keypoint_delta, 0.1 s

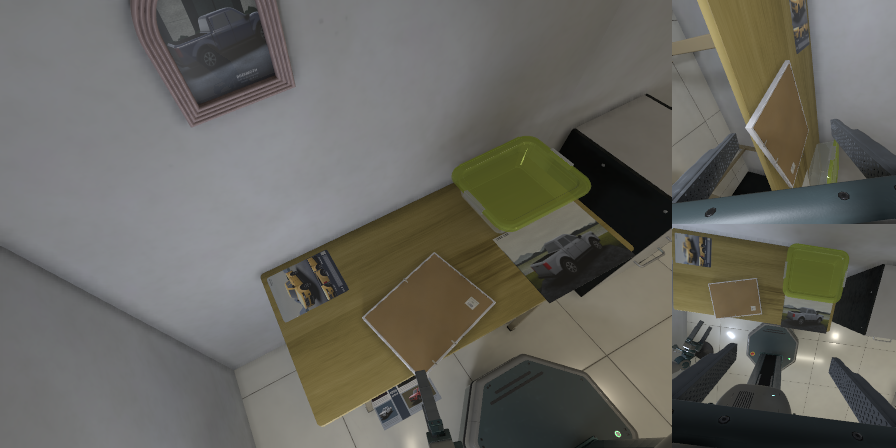R 479 176 456, 0 100 0, 90 0 43, 128. L 110 937 114, -10 42 90, -14 -90 40, 128. Camera 1787, -9 83 55, 99 11 0

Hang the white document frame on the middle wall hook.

R500500500500500500500500500 L506501520505515502495509486
